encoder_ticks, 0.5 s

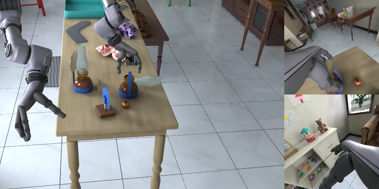R joints -6 -1 95 154 40 -75, 521 -189 266, 70 36 -62, 32 -93 -17, 96, tips 15 -12 123, 26 105 124, 5 106 125, -16 106 122, -40 102 103. L joints -51 -4 110 129 48 -69, 101 252 153, 23 -4 -97, -19 -98 0, 51, tips 15 0 125, 24 -89 126, 5 -43 75, -11 -40 66, -27 -37 59. Torso joints 760. Base. Camera 1334 -275 889, -76 37 -54, 40 91 6
1980,2040,3126,3801,2504,1196,96,15,-12,123,26,105,124,5,106,125,-16,106,122,-40,102,103,1471,1999,3301,3521,2598,1263,51,15,0,125,24,-89,126,5,-43,75,-11,-40,66,-27,-37,59,760,0,0,2048

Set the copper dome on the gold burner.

1980,2039,3126,3800,2504,1196,96,15,-12,123,26,105,124,5,106,125,-16,106,122,-40,102,103,1474,2049,3260,3364,2243,1292,41,15,-8,125,24,-84,126,5,-44,75,-11,-40,67,-27,-37,60,760,0,0,2048
